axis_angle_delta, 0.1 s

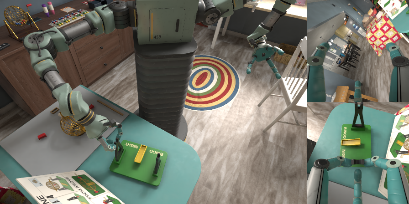R 540 -269 942, 22 48 -85, 63 -73 -26, 23, tips 0 -22 133, 19 11 133, -12 7 130. L 322 441 1101, 97 -24 -7, -25 -88 -41, 142, tips 0 82 147, 71 -41 147, -71 -41 147. Base. Camera 912 -166 1591, -66 9 -74, 12 99 1

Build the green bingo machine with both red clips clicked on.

right position: 0.0 0.0 0.0; rotation: 0.04 -0.94 -0.33 0.1; gripper: 0.8; thumb: 0.0 0.5 -0.3; index: -0.4 -0.7 -0.4; middle: -0.1 0.0 0.0
left position: 0.0 0.0 0.0
base: 0.0 0.0 0.0
